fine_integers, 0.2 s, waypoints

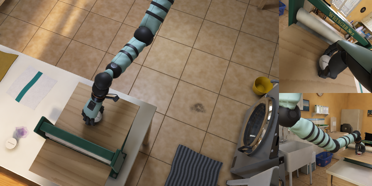R 748 78 18, 0 0 -100, 100 9 0, 55, tips 15 12 125, 23 80 125, 5 84 126, -14 78 122, -34 77 110. Base. Camera 916 478 1241, -30 -24 -92, -63 78 0
74802,7753,1751,-21213,-23117,29,5467,1519,1208,12455,2349,7999,12506,500,8352,12567,-1351,7764,12187,-3438,7715,10959,0,0,0

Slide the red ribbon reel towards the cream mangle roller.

74803,7754,1850,-21212,-23117,25,6587,1519,408,12455,2449,8699,12506,500,8952,12567,-1451,8564,12187,-3638,8515,10959,-10,6,2
